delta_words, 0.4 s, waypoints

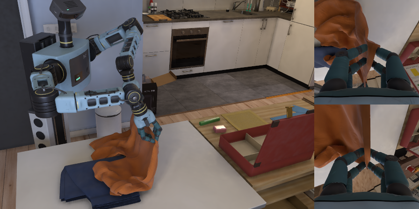R 12 667 962, 39 92 7, 87 -39 30, 0, tips 20 -9 130, 19 6 129, -19 6 129, -19 -8 130. L -79 665 1227, 25 96 -15, 92 -19 34, 0, tips 19 8 128, 19 -4 128, -19 -5 129, -19 6 129. Base. Camera 1677, 2 47 88, 100 -4 0

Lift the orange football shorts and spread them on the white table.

R right 20 down 60 away 8 tipleft 2 open 1t499526483i500464471m500464472r500538470 L right 19 down 62 away 7 tipaway 3 tipleft 1t499478487i500531476m500533474r500467474 B500500500
